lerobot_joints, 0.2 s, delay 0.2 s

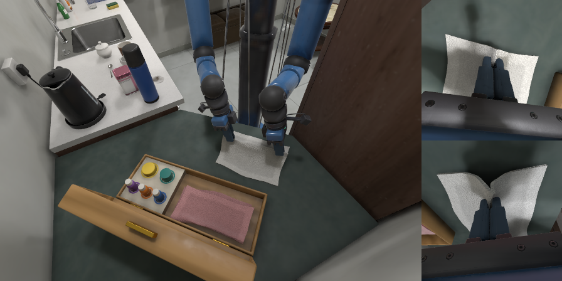R joints -30 6 104 12 -95 -58, 439 43 67, 11 30 -95, -99 2 -11, 5. L joints -8 -1 112 -19 -105 -87, 442 234 66, 12 30 -95, 99 -2 12, 5. Torso joints 761. Base. Camera 876 194 673, -53 -29 -80, -37 92 -9
{"right_j1.pos": -29.8, "right_j2.pos": 5.6, "right_j3.pos": 103.8, "right_j4.pos": 12.0, "right_j5.pos": -94.6, "right_j6.pos": -57.8, "right_grip.pos": 6, "left_j1.pos": -8.5, "left_j2.pos": -1.4, "left_j3.pos": 111.8, "left_j4.pos": -19.3, "left_j5.pos": -105.2, "left_j6.pos": -87.3, "left_grip.pos": 6, "t1.pos": 761.0, "forward.pos": 0.0, "left.pos": 0.0, "turn_left.pos": 0.0}

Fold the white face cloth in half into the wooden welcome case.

{"right_j1.pos": -30.1, "right_j2.pos": 5.1, "right_j3.pos": 115.5, "right_j4.pos": 6.3, "right_j5.pos": -97.1, "right_j6.pos": -59.7, "right_grip.pos": 0, "left_j1.pos": -10.8, "left_j2.pos": -1.1, "left_j3.pos": 122.6, "left_j4.pos": -20.9, "left_j5.pos": -106.4, "left_j6.pos": -86.1, "left_grip.pos": 7, "t1.pos": 761.1, "forward.pos": -0.1, "left.pos": 0.1, "turn_left.pos": 0.0}
